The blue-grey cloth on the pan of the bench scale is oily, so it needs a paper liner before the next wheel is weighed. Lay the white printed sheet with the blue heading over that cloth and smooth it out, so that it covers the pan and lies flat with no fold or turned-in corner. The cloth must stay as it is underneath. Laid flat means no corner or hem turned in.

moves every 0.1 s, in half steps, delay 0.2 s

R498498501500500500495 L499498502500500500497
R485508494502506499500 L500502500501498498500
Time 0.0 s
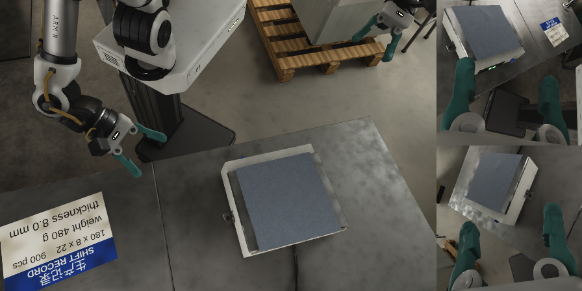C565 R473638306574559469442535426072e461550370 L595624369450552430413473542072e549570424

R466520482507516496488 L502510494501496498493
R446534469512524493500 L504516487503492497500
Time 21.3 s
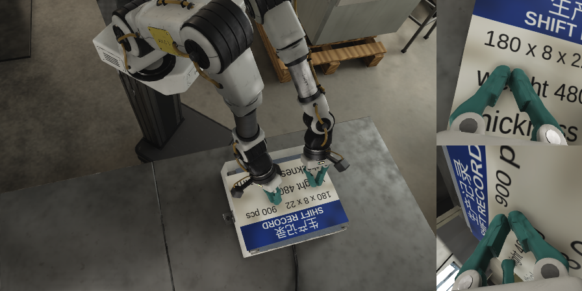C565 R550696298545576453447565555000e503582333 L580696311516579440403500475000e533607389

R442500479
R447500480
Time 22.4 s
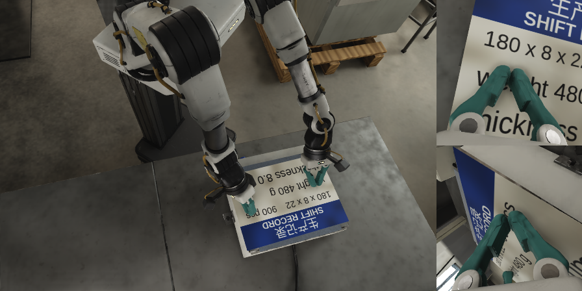C565 R532694291545577454447564555000e491579327 L580695311515579441403500475000e532606389

R427424478500500500540 L564426550500500500540
R426432476500500500540 L569432550500500500540
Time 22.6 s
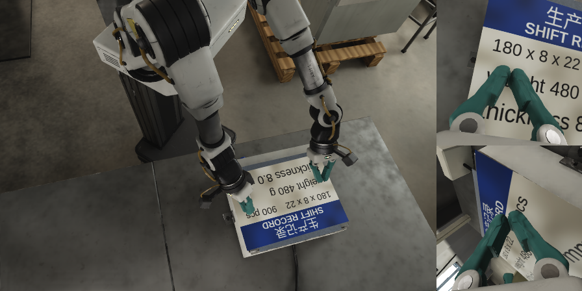C565 R529687290545576454447564555000e486572331 L583687313516579440403500475000e532599391

R435444479500500500540 L560444543500500500540
R448456485500500500527e440478520 L546458535500500500528
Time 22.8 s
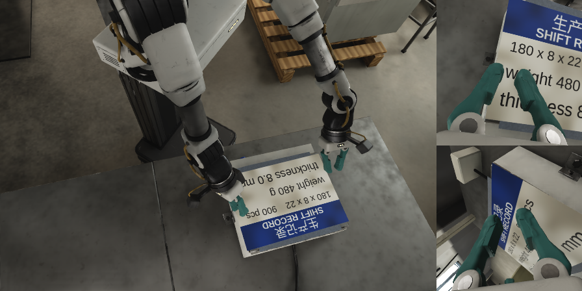C565 R521679288545576454447564555029e478566334 L590680318516579440403500475026e534594393

R471474493 L527476523
hold
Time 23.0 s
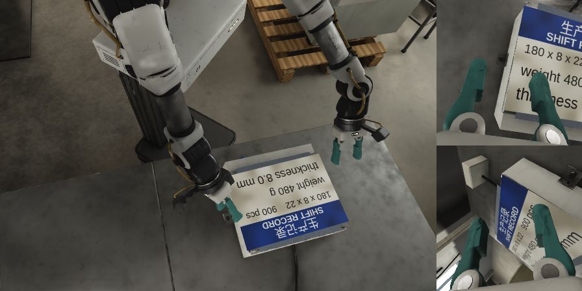C565 R516674286545576454447564555050e471563337 L595675321516579440403501475049e536591396

R499498502
hold
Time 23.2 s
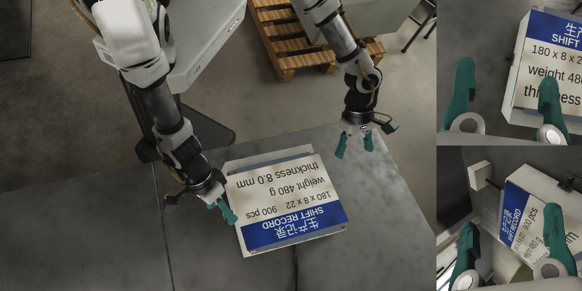C565 R511670284545577454447564555072e467561339 L599671325516579440403501475072e537590397

hold
hold
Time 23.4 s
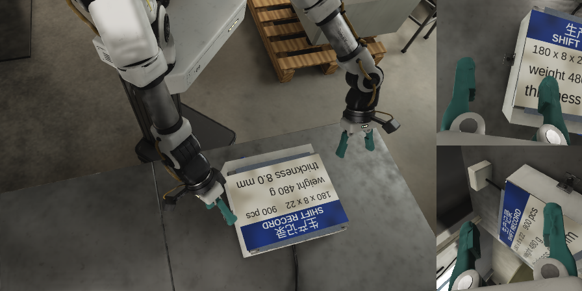C565 R511670284545577454447564555072e466561339 L600671325515579440403500476072e538590397

hold
hold
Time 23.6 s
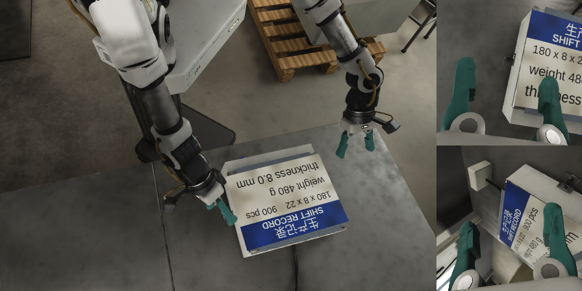C565 R511670284545577454447564555072e466561339 L600671325516579440403500475072e538590397

L499498502
hold
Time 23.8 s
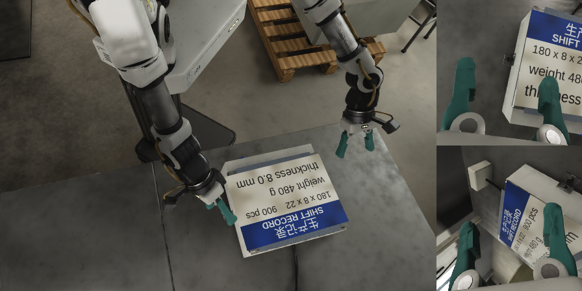C565 R511670284545577454447564555072e466561339 L600671325516579440403501475072e537590397

hold
hold
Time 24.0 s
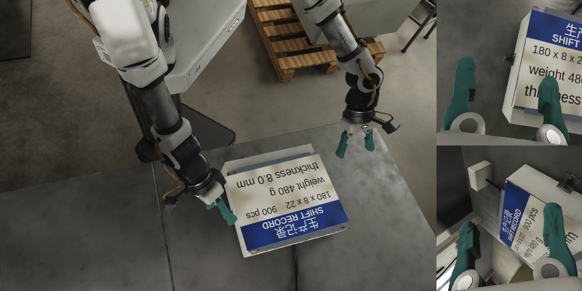C565 R511670284545577454447564555072e466561339 L600671325516579440403500475072e537590397

hold
hold
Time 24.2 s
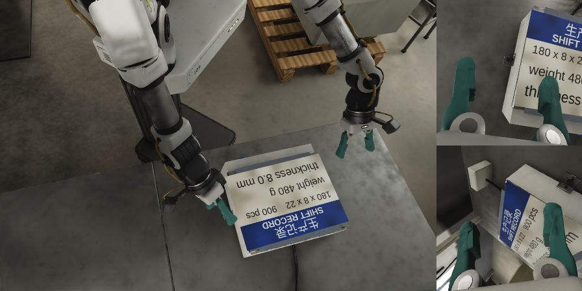C565 R511670284545577454447564555072e466561339 L600671325516579440403500475072e537590397

done
